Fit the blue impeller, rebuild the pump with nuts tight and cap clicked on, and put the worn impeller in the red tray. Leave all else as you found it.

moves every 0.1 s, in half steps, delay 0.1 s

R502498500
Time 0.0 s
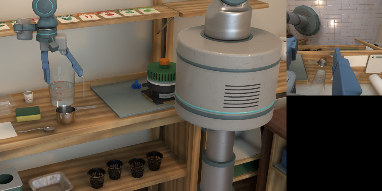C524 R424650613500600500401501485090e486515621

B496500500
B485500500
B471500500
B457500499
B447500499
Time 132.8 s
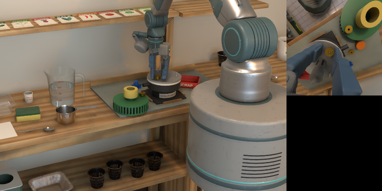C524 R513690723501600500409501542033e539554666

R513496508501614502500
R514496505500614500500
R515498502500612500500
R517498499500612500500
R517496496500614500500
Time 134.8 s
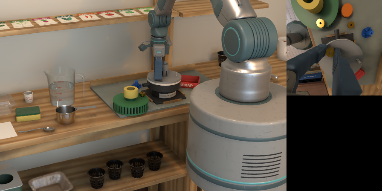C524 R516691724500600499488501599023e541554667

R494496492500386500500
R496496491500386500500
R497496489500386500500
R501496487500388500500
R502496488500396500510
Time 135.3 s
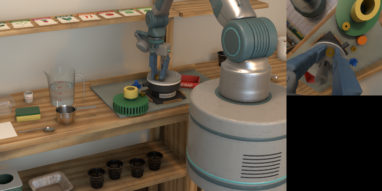C524 R513690723500600500408500540023e539554666

R504496491500432500500
hold
R504496498500496500500
R504496498500508500500
R502496504500548500500
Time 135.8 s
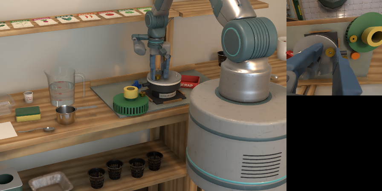C524 R513690721500600500401500490033e539553665

R501496508500590500500
R504496512500612500500
R506498511500614500500
R509498509500614500500
R513498508500612500500
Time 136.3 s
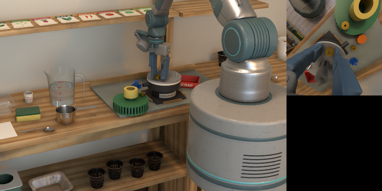C524 R513690724500600500420500560033e539554666

R514496505500612500500
R515496502500614500500
R515496499500614500500
R517498496500612502500
R516498494500612502500
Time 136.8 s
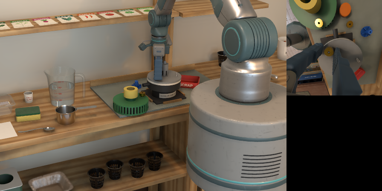C524 R517690725500600499511501599033e541554667

R514498491500606500496
R509498491499568498500
R502496493500524500485
R499496496500502500500
hold
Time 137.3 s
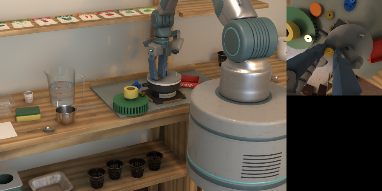C524 R518691723500600499573501568024e542553667

hold
R503494503500492500500
R499494504500454500500
R494494506501412501500
R491494505501390502500
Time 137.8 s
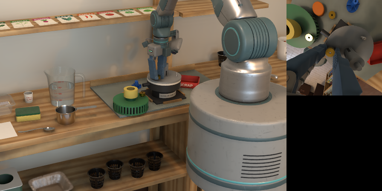C524 R518691724500600499564500577023e542553667

R490494503501386502500
R492494500501386502500
R492494497500386500500
R493496495502386500500
R493496491502386501500
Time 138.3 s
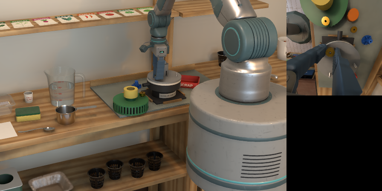C524 R515691724501600499467501595023e540554667

R495496490500388500500
R498496487500388500500
R500496486500386500500
R503496486500394500500
R504496489498434500500
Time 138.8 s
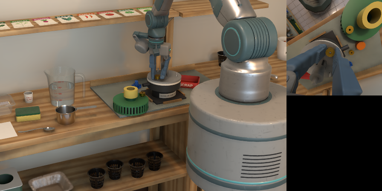C524 R513691722500600501402500520023e539553666

R506496494498474500500
hold
hold
R502496498500500500500
hold
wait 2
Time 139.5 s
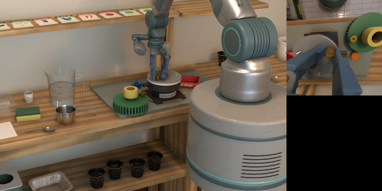C524 R513691721500600500401500489023e539553665

R502496498500500500510
hold
hold
hold
R504498498500504500500
R502498502500538500500
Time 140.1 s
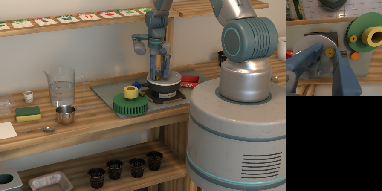C524 R513690721500600500401500489033e539553665

R501496506500580500500
R504496510498604500500
R506498511498612500500
R510498509500614500500
R512496507500612500500
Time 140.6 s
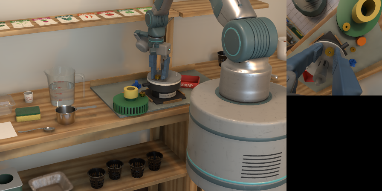C524 R513690724500600499416501555033e539554666

R514496506500612500500
R515498503500614500500
R517498500500614500500
R517496497500612500500
R518498495500612500500
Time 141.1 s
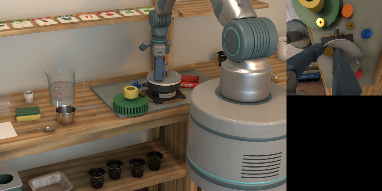C524 R516690725500600499504501600033e541554667

R519498493500612500496
R510496493500580500500
R501496492500536500485
hold
R503496500
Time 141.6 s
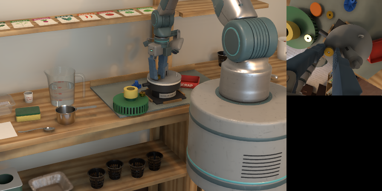C524 R518690723500600500573500568024e542553667

hold
hold
R500496503500466500500
R497496506500420500500
R494496505500392500500
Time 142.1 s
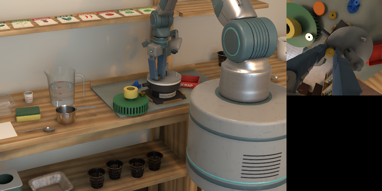C524 R518691724500600500561500579023e542553667

R492496503501386502500
R492496501501386502500
R491496497500384500500
R492496496500384500500
R494496492500384500500
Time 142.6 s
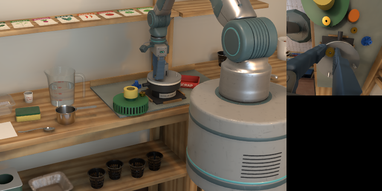C524 R515690724500600500464500593023e540554667

R496496491500384500500
R497496488500384500500
R500496487500384500500
R502496486500386500500
R505496488500418500500
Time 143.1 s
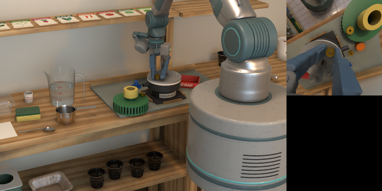C524 R513690722500600500401500517023e539553666

R506496494500462500500
hold
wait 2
R504494496
R504490496
R504486496
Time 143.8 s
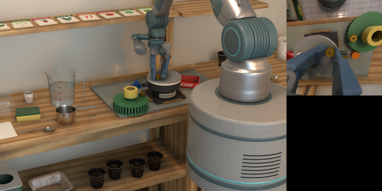C524 R513690721500600500400500491023e539553665

R504486496
R504486496
R504486496
R504486496
R504488496
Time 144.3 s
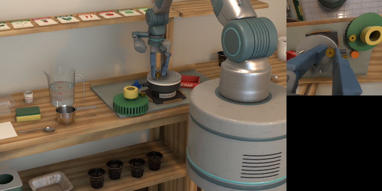C524 R513688721500600500400500491023e540551664

R504490496
hold
hold
hold
R502484498
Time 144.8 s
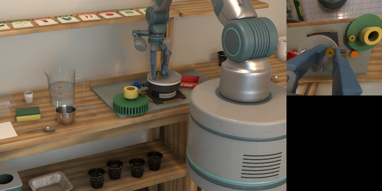C524 R514686721500600500400500491023e540550664

R504472498500498500500
R511468495500494500500
R521476492500488500500
R540490487500478500500
R555504480500468500500
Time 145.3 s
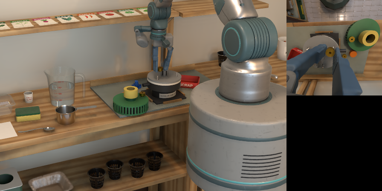C524 R516681720500600500401500484023e542546662

R568516474500460500500
R575518474501454498500
R578522476501452498500
R576530482498452499500
R570540494498452499500
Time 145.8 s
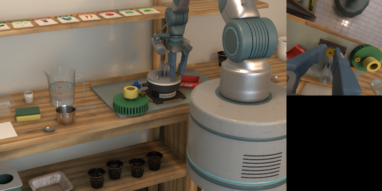C524 R532685715500600501413500451023e550543663

R564550505501452498500
R557556516501454498500
R552558521501458499500
R546564523502462499500
R541568519502466499500
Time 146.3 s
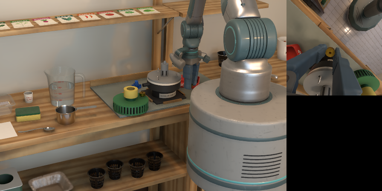C524 R550701718500600500443500417023e558552671

R530562514500474500500
R518548508500484500500
R508528503502492499500
R504514498
R501502497
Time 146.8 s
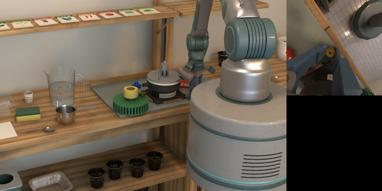C524 R555714721501600500459500409023e561564678

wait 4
R499498498
hold
hold
R499498498501500502510
hold
R499498498500500500500
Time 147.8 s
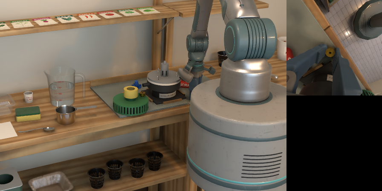C524 R555715721500600500459500409023e561565679

hold
R500496496
R499496492
R499492492
R498486495
